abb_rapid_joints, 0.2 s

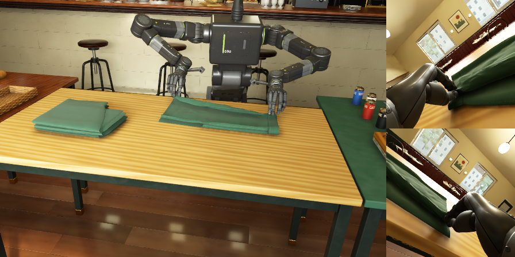R joints -54 118 31 134 -12 -74 122, 523 -293 814, 61 -9 -79, 78 -11 62, 0, tips 12 45 123, 21 46 124, 1 53 128, -12 47 121, -28 49 109. L joints 88 37 -94 94 -4 -49 93, 707 115 814, 63 -9 -77, -76 11 -64, 0, tips 17 -37 125, 22 -52 126, 8 -50 127, -12 -47 122, -28 -49 109. Torso joints 159. Base. Camera 2035 -177 1339, -91 -2 -42, -4 100 2
T_ROB_R: MoveAbsJ [-54.0,118.3,30.8,133.7,-12.3,-73.5,122.2], vmax, fine, tool0;
T_ROB_R: g_MoveTo 0.0;
T_ROB_R: Set_thumb [12.0,45.5,123.1];
T_ROB_R: Set_index [21.1,45.5,124.0];
T_ROB_R: Set_middle [0.9,53.3,128.3];
T_ROB_R: Set_ring [-12.5,47.0,121.2];
T_ROB_R: Set_little [-28.0,49.3,109.4];
T_ROB_L: MoveAbsJ [87.6,36.6,-93.6,93.6,-4.2,-49.3,93.3], vmax, fine, tool0;
T_ROB_L: g_MoveTo 0.0;
T_ROB_L: Set_thumb [17.4,-37.2,125.3];
T_ROB_L: Set_index [22.1,-52.4,126.3];
T_ROB_L: Set_middle [8.5,-50.2,127.0];
T_ROB_L: Set_ring [-12.4,-46.9,122.0];
T_ROB_L: Set_little [-27.6,-49.1,109.5];
Set_torso [159.4];
Set_base [0.0,0.0,0.0];

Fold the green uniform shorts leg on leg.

T_ROB_R: MoveAbsJ [-54.0,118.3,30.8,133.7,-12.3,-73.6,122.1], vmax, fine, tool0;
T_ROB_R: Set_thumb [15.0,35.5,123.1];
T_ROB_R: Set_index [22.1,60.6,126.0];
T_ROB_R: Set_middle [2.9,61.3,125.3];
T_ROB_R: Set_ring [-13.5,63.0,122.2];
T_ROB_R: Set_little [-30.0,64.3,110.4];
T_ROB_L: MoveAbsJ [87.7,36.8,-93.6,93.9,-4.0,-49.4,93.1], vmax, fine, tool0;
T_ROB_L: Set_thumb [15.4,-36.2,123.3];
T_ROB_L: Set_index [22.1,-59.4,126.3];
T_ROB_L: Set_middle [4.4,-61.2,126.0];
T_ROB_L: Set_ring [-13.3,-61.9,123.0];
T_ROB_L: Set_little [-30.6,-65.1,110.5];
Set_base [0.1,0.0,0.0];
